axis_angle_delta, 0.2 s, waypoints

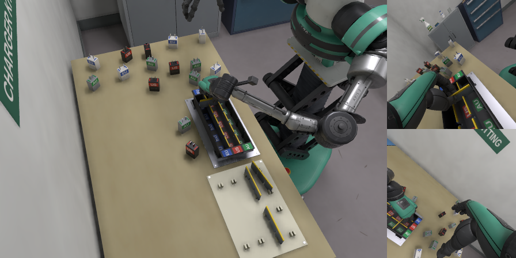R 451 -128 1132, 0 0 -100, 100 0 0, 96, tips 15 -12 123, 21 106 124, 4 106 125, -13 107 122, -28 104 102. L 472 8 870, -2 -9 -100, 10 99 -9, 0, tips 15 -41 124, 24 -54 125, 6 -54 125, -10 -43 56, -22 -42 51. Base. Camera 857 701 1751, -24 -54 -80, -92 40 0

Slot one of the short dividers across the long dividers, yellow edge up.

right position: 0.0 0.0 0.0
left position: 0.1 0.1 -0.8; rotation: 0.14 0.57 0.81 0.1; thumb: 0.2 -2.0 -0.8; index: -0.3 1.1 -0.4; middle: -0.1 0.9 -0.4; ring: 0.0 0.0 0.0; little: 0.0 0.0 0.0
